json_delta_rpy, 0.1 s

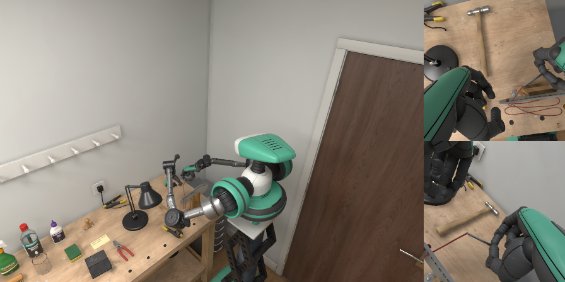R 505 56 225, 7 20 -98, 90 41 15, 0, tips 18 38 106, 19 51 108, 7 45 63, -10 43 56, -22 42 51. L 461 157 259, -44 -40 -80, -81 -21 55, 6, tips 17 -32 106, 18 -63 108, 7 -43 74, -10 -40 66, -21 -39 60. Base. Camera -566 968 1406, 58 -62 -52, -72 -70 3

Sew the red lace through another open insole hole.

{"right": {"position": {"x": -1.5, "y": -0.6, "z": 5.1}, "rotation": {"roll": 0.1, "pitch": -0.2, "yaw": -4.0}}, "left": {"position": {"x": 6.2, "y": -4.5, "z": -2.5}, "rotation": {"roll": 1.2, "pitch": -1.2, "yaw": -3.6}}}
